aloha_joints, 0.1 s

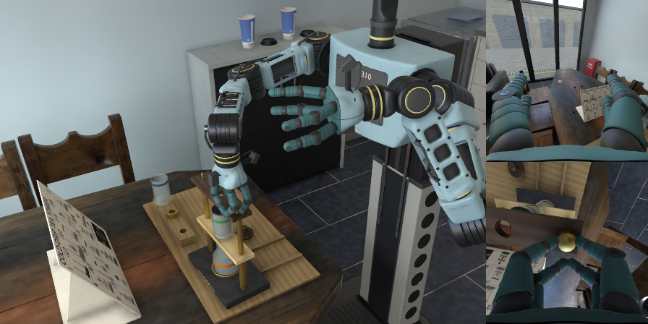R joints 84 -2 -81 57 79 -94 -44, 529 45 313, 0 -1 -100, -21 98 -1, 20, tips 19 -18 131, 19 18 131, -19 7 127, -19 -5 127. L joints 29 47 14 131 -120 67 -76, 518 271 645, 93 -37 -7, -37 -93 2, 112, tips 19 66 131, 19 -66 131, -19 -66 131, -19 66 131. Torso joints 758. Base. Camera 900 886 992, -38 -77 -51, -88 47 -6
[0.513, 0.821, 0.248, 2.294, -2.088, 1.165, -1.323, 1.00, 0.019, 0.066, 0.131, 0.019, -0.066, 0.131, -0.019, -0.066, 0.131, -0.019, 0.066, 0.131, 1.463, -0.037, -1.417, 0.990, 1.387, -1.644, -0.774, 0.18, 0.019, -0.018, 0.131, 0.019, 0.018, 0.131, -0.019, 0.007, 0.127, -0.019, -0.005, 0.127, 0.758, 0.000, 0.000, 0.000]

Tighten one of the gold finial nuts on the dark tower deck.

[0.512, 0.820, 0.248, 2.294, -2.088, 1.165, -1.324, 1.00, 0.019, 0.066, 0.131, 0.019, -0.066, 0.131, -0.019, -0.066, 0.131, -0.019, 0.066, 0.131, 1.433, 0.015, -1.375, 1.059, 1.349, -1.668, -0.095, 0.05, 0.019, -0.006, 0.126, 0.019, -0.002, 0.123, -0.019, -0.002, 0.123, -0.019, 0.003, 0.123, 0.758, 0.000, 0.000, 0.000]
